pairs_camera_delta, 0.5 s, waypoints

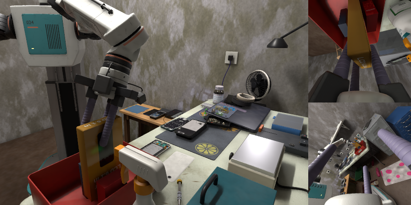R -980 -176 550, 82 25 -52, -57 32 -75, 116. L -133 78 439, -29 96 -4, 76 20 -61, 44. Camera 396, 1 -95 -31

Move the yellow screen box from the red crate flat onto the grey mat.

R: position x=+0 y=+0 z=+0 rotation rx=+0.0 ry=+0.0 rz=+0.1 | L: position x=+25 y=-94 z=-10 rotation rx=+2.2 ry=-2.9 rz=-3.3 grip=-3
